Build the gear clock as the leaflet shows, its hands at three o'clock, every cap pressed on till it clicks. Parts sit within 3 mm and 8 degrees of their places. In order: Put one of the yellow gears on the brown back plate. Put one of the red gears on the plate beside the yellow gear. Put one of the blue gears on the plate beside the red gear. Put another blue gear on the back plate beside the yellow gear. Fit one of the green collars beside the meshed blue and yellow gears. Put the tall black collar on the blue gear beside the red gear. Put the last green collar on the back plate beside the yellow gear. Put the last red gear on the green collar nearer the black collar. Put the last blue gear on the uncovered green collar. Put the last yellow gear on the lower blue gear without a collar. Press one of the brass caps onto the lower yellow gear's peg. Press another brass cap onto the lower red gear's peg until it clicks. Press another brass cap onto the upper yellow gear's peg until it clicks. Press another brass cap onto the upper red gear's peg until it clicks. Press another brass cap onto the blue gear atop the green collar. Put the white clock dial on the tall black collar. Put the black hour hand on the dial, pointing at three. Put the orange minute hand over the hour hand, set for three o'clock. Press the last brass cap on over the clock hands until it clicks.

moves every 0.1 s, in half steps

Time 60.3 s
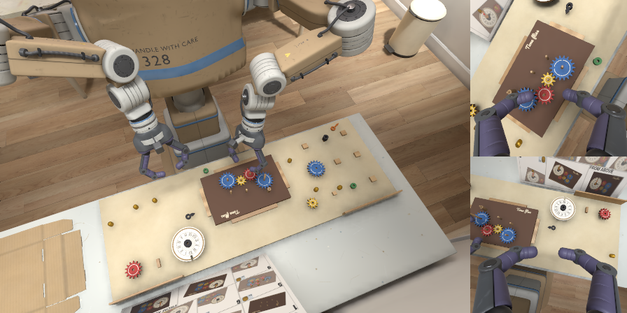C564 R456663322525587457413500450029t500476629i500522630e404568331 L505683335485591461420512559039t500527632i500472631e562595378

R558564563500488500500t500502499i500494498 L602490549500462506500i500506499
R552572556500488500500t500500501i500502501 L600496548500464506500i500504500
R546578550499488498500i500502501e582564513 L600500548500464506500t500498500
R534580541499488498500 L600502548497464505500t500496500
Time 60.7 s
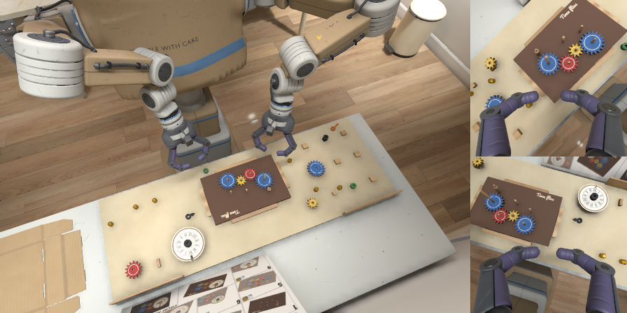C564 R468678333528587459418499443025t500478630i500520630e424579334 L527682345491590457407508535031t500525630i500478631e578597394

R522580529499490498500e542582495 L600502548497462505500t500497500
R510568516499492498500e516586481 L598506548497462505500
R502552508500494500500e498576478 L597508546497464505500
R499530502 L597512546497464505500
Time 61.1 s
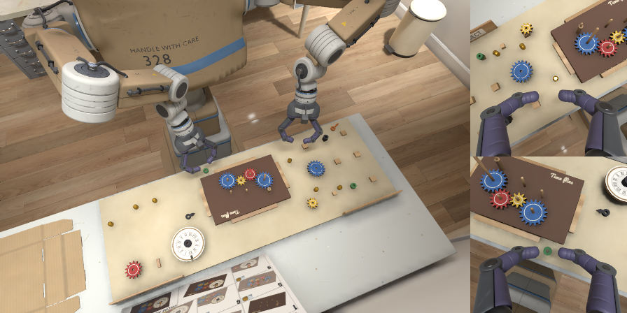C564 R472693338530587461421500438027t500478630i500522630e430595332 L549683355499588453400504509028t500523630i500478631e590601417

L597514546497464503500
L592518543497464503500
L581520538495468503500
L562524529496474501500
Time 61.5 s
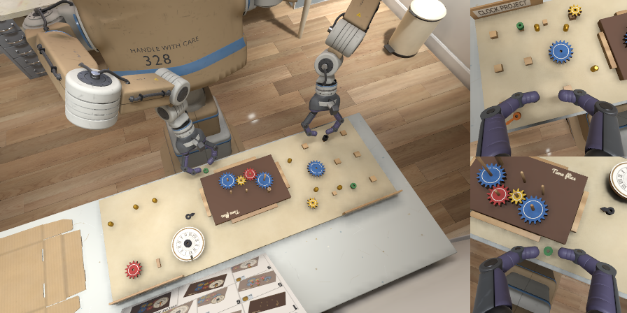C564 R472694338531587461422499438027t500478630i500522630e430597332 L569688363508587452401500484028t500522630i500478631e592607439

L541524520498482501500
L520514511498490501500
hold
L499496502499498498500
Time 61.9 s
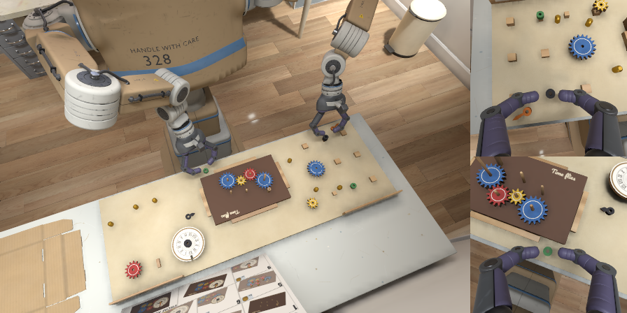C564 R472694337531587461422500438027t500478630i500522630e430597332 L575691366512587451403499475028t500522630i500478631e592609445

hold
hold
hold
hold
R497496503 L494496500
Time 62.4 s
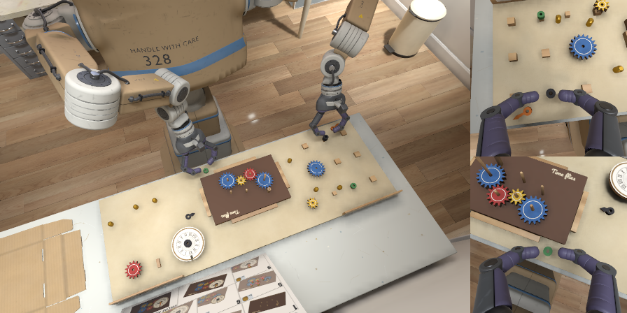C564 R472694338531587461422500438027t500478630i500522630e430597332 L575691366513587452403500475028t500522630i500478631e592609444

L491496498
R496496501
R496496501
hold
hold
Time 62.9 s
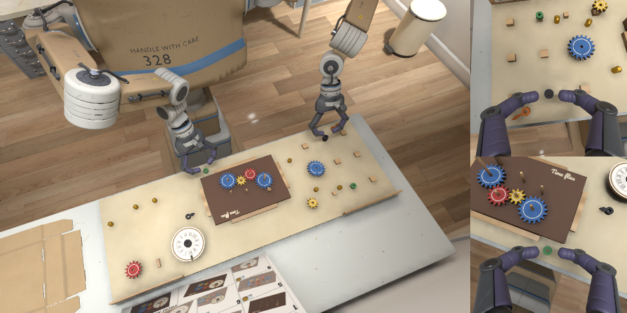C564 R472694338531587461422500438027t500478630i500522630e430597332 L574691366513587452403500475028t500522630i500478631e592609443

R499510502
R499522502
R499526502
R496524501t500505500i500495500e494534493
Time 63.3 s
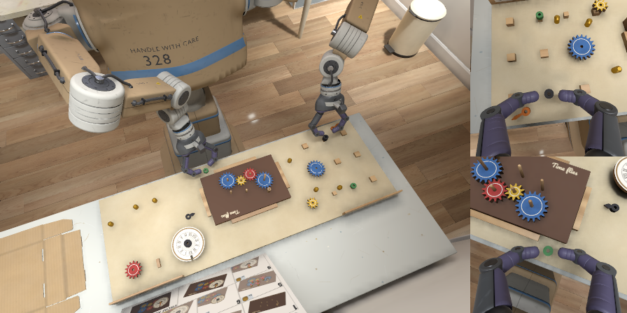C564 R472698338530587461421500438027t500478630i500522630e430601332 L574691366513587452403500475028t500522630i500478631e592609443

R496520501499498498500
R496514501t500505500
Rt500503500i500495500
Rt500502500i500495500 L498496501
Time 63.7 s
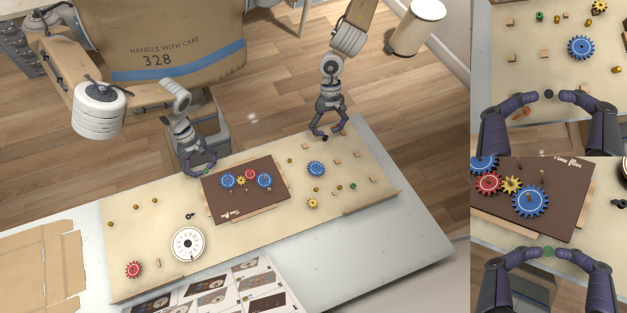C564 R472701338531586461422500437016t500483630i500517630e429605331 L574691366513587452403500475028t500522630i500478631e592609443

Rt500502500i500495500
Rt500503500i500495500
Rt500504500i500495500
Rt500500499i500498499
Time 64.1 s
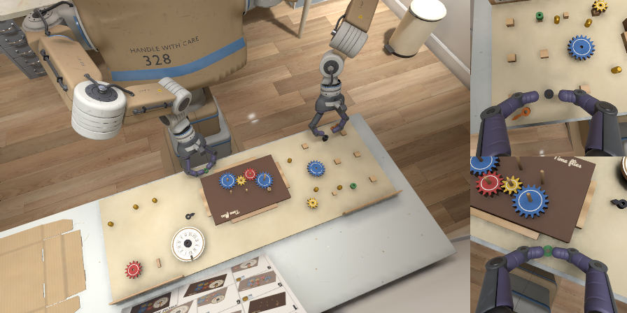C564 R472701338532586461422500437010t500485631i500512631e429605331 L574691366513587452403500475028t500522630i500478631e592609443

Rt500503497i500493496
R498500501t500506495i500489492
Rt500508495i500488492
Rt500509495i500487492
Ri500487493
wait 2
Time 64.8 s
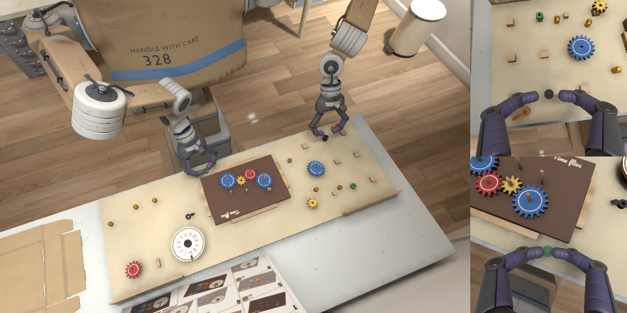C564 R472701338531586461422500437010t500485630i500512630e429605331 L574691366513587452403500475028t500522630i500478631e592609443

R499496502
R499490502
R498474501
R503460495
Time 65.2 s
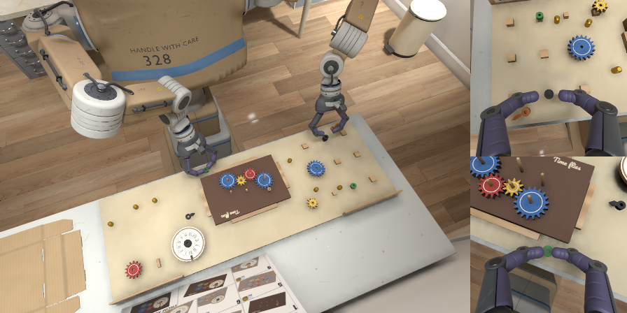C564 R472699338531586461422500437010t500485630i500512631e429603331 L574691366513587452403500475028t500522630i500478631e592609443

R518452481
R534452466
R552458449
R561472440
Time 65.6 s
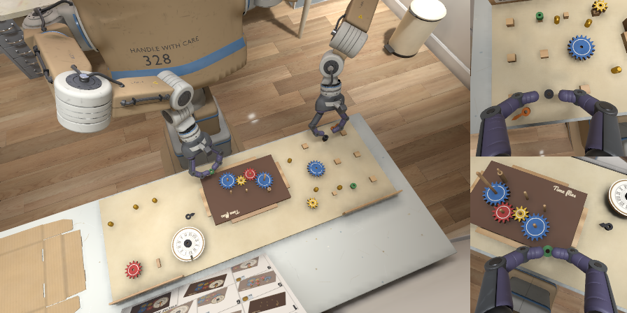C564 R479690331531586461422500438010t500485630i500512631e426596330 L574691366513587452403500475028t500522630i500478631e592609443

R559486441
R554496446
R541508460499500498500
R526514472
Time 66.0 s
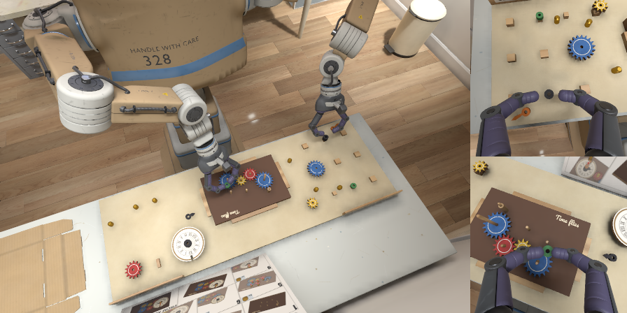C564 R491689319531587461422500438010t500485630i500512631e428598330 L574691366513587452403500475028t500522630i500478631e592609443

R511510487
hold
hold
hold
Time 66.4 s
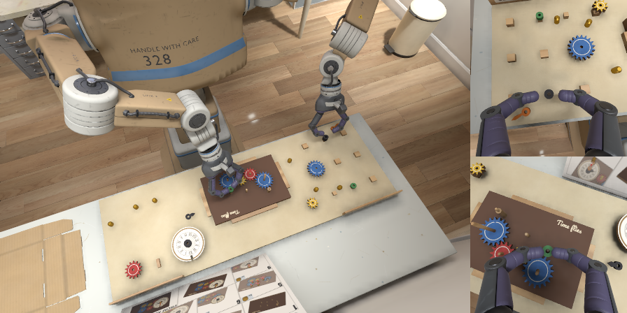C564 R493691317531587461422500438010t500485630i500512631e428600330 L574691366513587452403500475028t500522630i500478631e592609443

R498498501 L498508501
R498500501 L498518501
R498504501 L498524501500502500500
R498508501498500499500 L496522501t500496500i500505500
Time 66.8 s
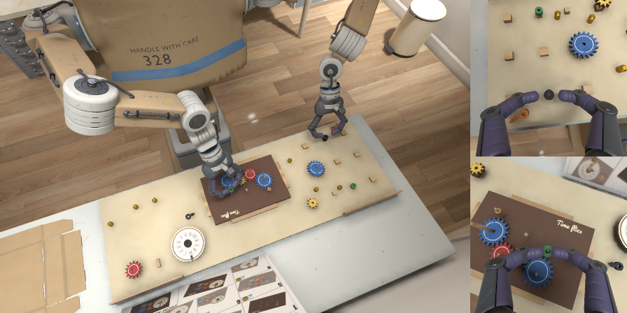C564 R493692317531586461422500438010t500485630i500512631e428600330 L574695365512587452403500475028t500522630i500478631e592610442

R498512501 L497516503
R497514503i500486491 L499510502i500505500
R497516503 L499504502t500497500i500505500
R497518503 Li500505500
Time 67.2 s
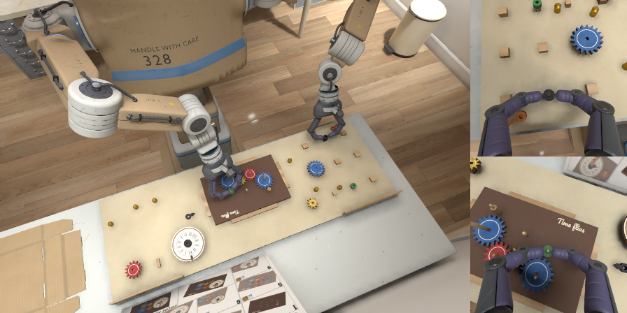C564 R493695317532586460422500438010t500485630i500512631e429603330 L574698366512587452403500475019t500518630i500483631e592611442

R499514502 Lt500497500i500505500
R499510502 Lt500497500i500505500
Lt500499499i500503498
Lt500497497i500507495
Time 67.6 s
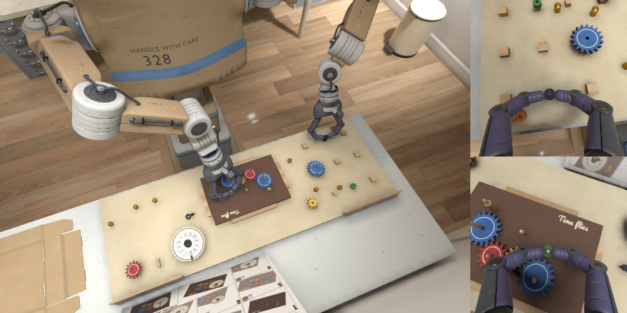C564 R493698317532586460422500438010t500485630i500512631e429605330 L574698366512587452403500475014t500517631i500486631e592611442

Lt500494495i500512492
Lt500492495
Lt500492496i500512494
hold
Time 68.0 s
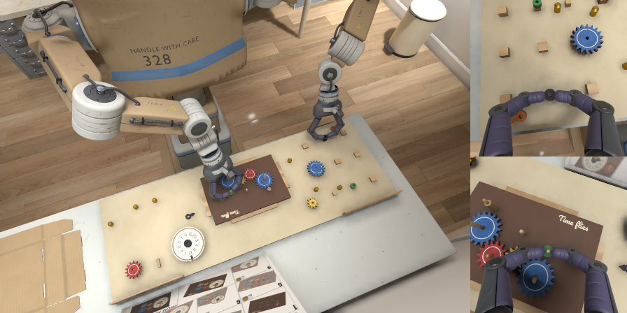C564 R493698317532586460422500438010t500485630i500512631e429605330 L574698366512587452403500475012t500516629i500487630e592611442

hold
Rt500504498i500492496 L496476499
R496496501t500500499i500499500 L488454495e502482491
Rt500498500i500502500 L468444482e504474462
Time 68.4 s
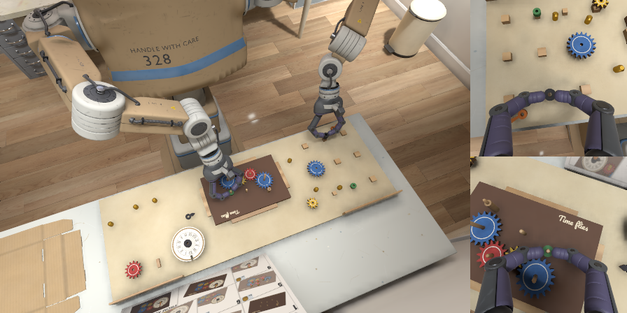C564 R493698317532586460422500438010t500485630i500512631e429605330 L573693365512586451403500475012t500516629i500488630e592609442

R498492501t500495500i500505500 L447446465e503468420
R498474501t500493500i500509499 L429452451e494462384
R493454498t500496500i500507500 L418460443e480460363
R475446484502502499500i500504500 L414470442e463458361
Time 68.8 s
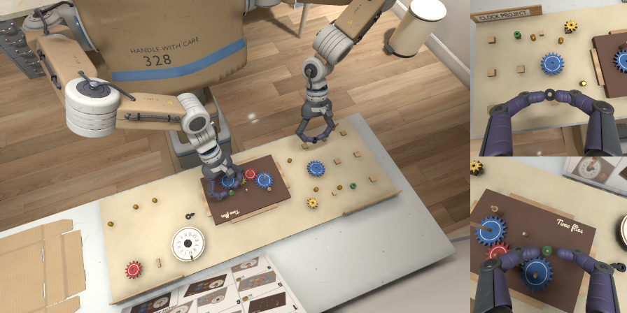C564 R492692317532586460422500438024t500479630i500519631e428601330 L559684354512586451403500476012t500516629i500488630e591602421

R456444466t500497500i500505500 L410476443
R435456451500502500500t500488501i500513501 L408480442
R422470440 L407484440
R416482436501502502500 L410488441
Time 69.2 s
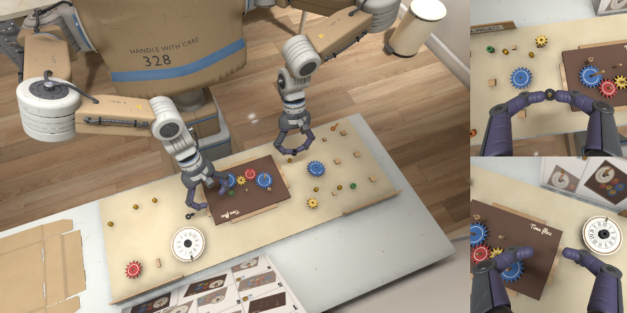C564 R479684306532586460421500439045t500468631i500530631e415594324 L540681342512587452403500475012t500516629i500488630e577595394

R413490432i500504500e417486475 L410492441
R416494434500502500500 L415496446
R414498434500504500500 L422500450
R414502434 L440504462
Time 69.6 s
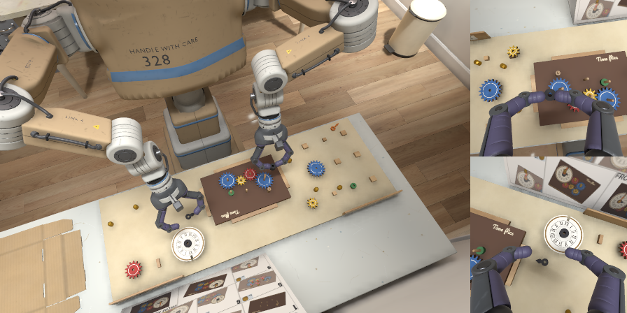C564 R463684293530586460420500440049t500467631i500532631e397592319 L525681331513587452403500475012t500516629i500488630e560594377

R416502434500502500500 L458508474e460504474
R418504435500502500500 L478506489e480504487
R419506437500502500500e425526499
R418510435500502500500e428530503
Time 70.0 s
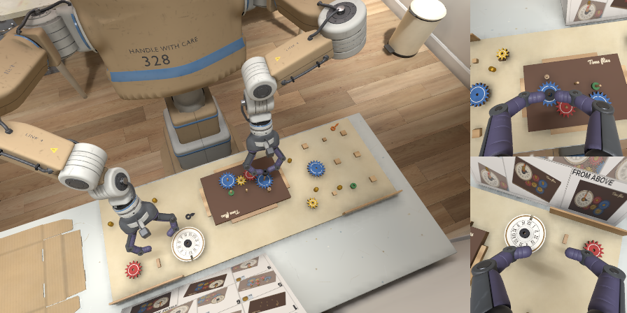C564 R443686277530586460419500441049t500467631i500532631e379594319 L519682327512587452403500475012t500516629i500488630e554595373

R418516435500502500500
R423518438500502500500 L501496502
R432520448500502500500
R448522462498502501500
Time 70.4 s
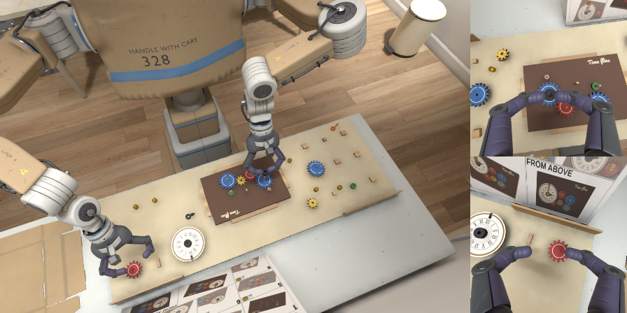C564 R428690264529587460418501442049t500467631i500533631e369599320 L519682327512587452403500475012t500516629i500488630e555595374

R467522476498502501500
R483514490
R495502497
hold
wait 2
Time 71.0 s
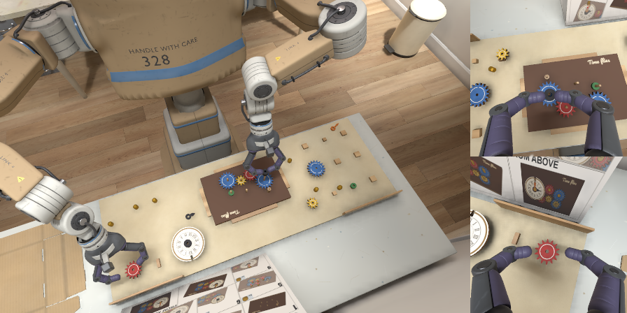C564 R425693262529586459418500443049t500467631i500533631e367602320 L519682327512587452403500475012t500516629i500488630e555595374

hold
R503496503 L503498503
R505496505 L505498505
hold
hold
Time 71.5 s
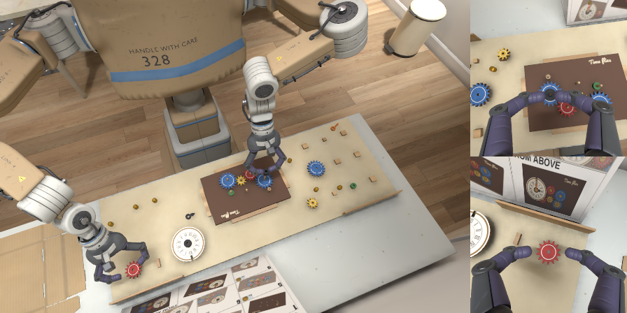C564 R425693262529586459418500443049t500467631i500533631e368602320 L520682328512587452403500475012t500516629i500488630e555595374

hold
L499500502
hold
L501504504
L501508504
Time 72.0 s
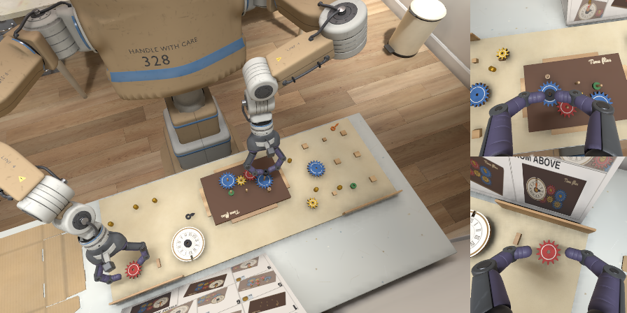C564 R425693262529586459418500443049t500467631i500533631e368602320 L520683328512587452403500475012t500516629i500488630e555595374

L501514504
L501518504
L501524504
L501530502
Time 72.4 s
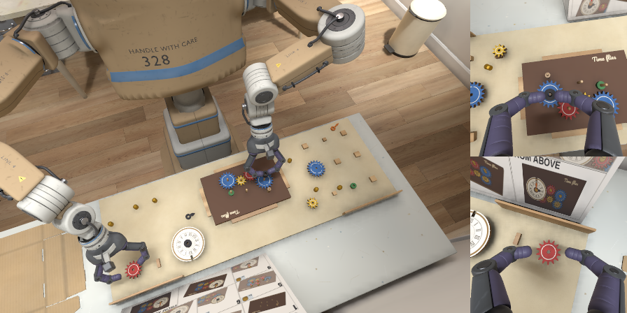C564 R425693262529586459418500443049t500467631i500533631e368602320 L520687328512587452403500475012t500516629i500488630e555598373

L501534502
L501532504498500501500
L501528504
L501518504
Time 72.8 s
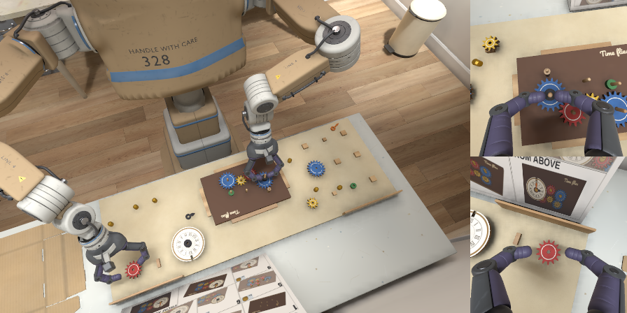C564 R425693262529586459418500443049t500467631i500533631e368602320 L520694328512586451403500475012t500516629i500488630e555604372

hold
hold
hold
Lt500496498i500506497
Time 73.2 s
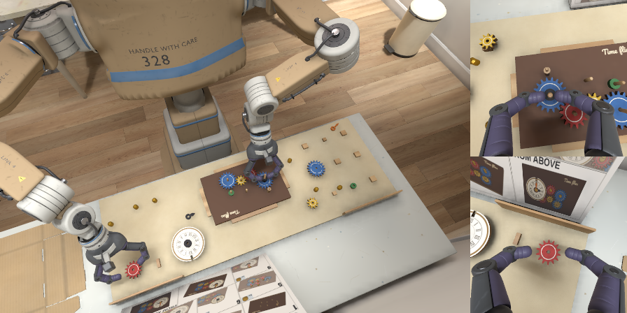C564 R425693262529586459418500443049t500467631i500533631e368602320 L520696328512586451403500475012t500516630i500488630e555605372

L501496502t500500499i500501500
Lt500502500i500498500
L501492502t500504500i500496500
L501474504t500505500i500495499
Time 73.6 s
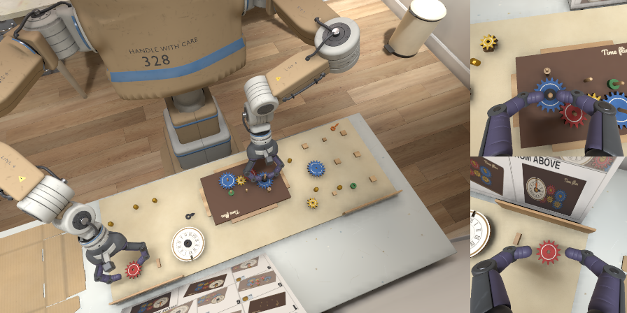C564 R425693262529586459418500443049t500467631i500533631e368602320 L520695328512586451403500475018t500519630i500485630e555605373

L501450504i500496500
L503426503500498500500t500501500i500496500
L511418501502496499500t500500501i500496501
L547444498504488501500
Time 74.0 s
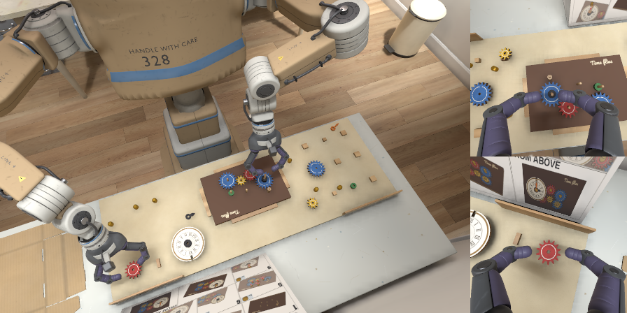C564 R425693262529586459418500443049t500467631i500533631e368602320 L521680327513587452404500474025t500522630i500481630e556595374

L586476496504478501500e547482535
L610498493505474503500e555496541
L610506493505474503500i500499500e547504537
L611508495507472502500e545514536
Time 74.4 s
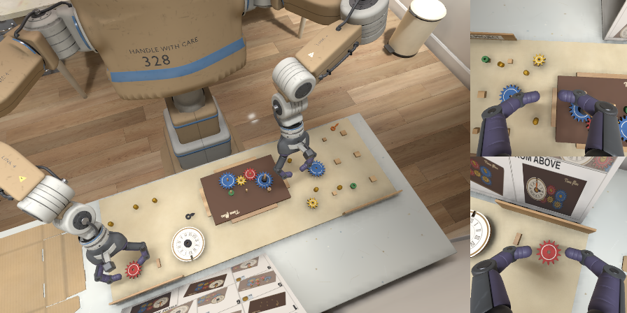C564 R425693262529586459418500443049t500467631i500533631e368602320 L544681326520589459410499456026t500522631i500479631e567593383

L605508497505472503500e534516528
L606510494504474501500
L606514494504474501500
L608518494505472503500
